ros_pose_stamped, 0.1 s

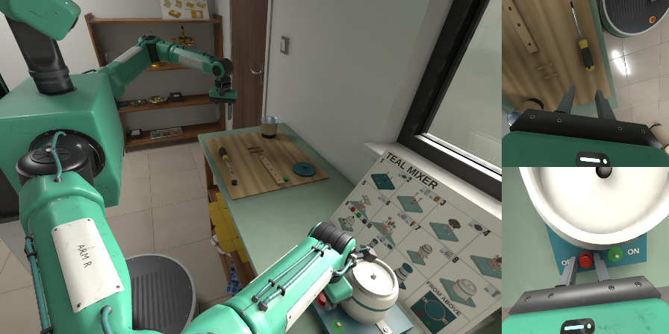R 571 -498 45, 15 -1 -99, 0 -100 1, 32. L 547 302 190, 0 1 -100, -88 48 0, 40. Base. Camera 275 -729 647, 30 76 -57, 94 -35 3
right_pose: {position: {x: 0.5713, y: -0.4979, z: 0.0450}, orientation: {x: 0.997, y: 0.002, z: 0.076, w: 0.007}}
right_gripper: {position: 0.0324}
left_pose: {position: {x: 0.5472, y: 0.3019, z: 0.1898}, orientation: {x: -0.510, y: 0.860, z: 0.004, w: 0.002}}
left_gripper: {position: 0.0400}
base: {forward: 0.0000, left: 0.0000, turn_left: 0.000}

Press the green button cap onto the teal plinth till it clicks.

right_pose: {position: {x: 0.5725, y: -0.4956, z: 0.0588}, orientation: {x: 0.997, y: 0.001, z: 0.075, w: 0.002}}
left_pose: {position: {x: 0.5474, y: 0.3017, z: 0.1896}, orientation: {x: -0.510, y: 0.860, z: 0.003, w: 0.002}}
